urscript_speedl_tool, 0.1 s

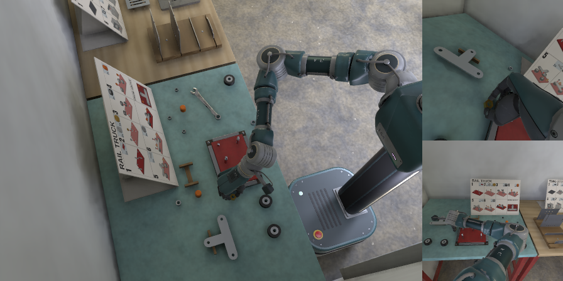R 64 1222 356, 5 99 -14, -95 0 -32, 9, tips 15 24 124, 16 53 125, 6 43 71, -10 40 63, -21 40 57. Base. Camera 1245, 0 91 42, 100 0 0

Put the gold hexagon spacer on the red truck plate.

speedl(in_tool([-0.134, -0.023, -0.117, -0.11, -0.07, 0.53]), a=5)
rq_move(255)
set_thumb([-0.009, -0.048, 0.018])
set_index([-0.011, 0.048, 0.017])
set_middle([0.000, 0.000, 0.000])
set_ring([0.000, 0.000, 0.000])
set_little([0.000, 0.000, 0.000])
set_base([0.000, 0.000, 0.00])
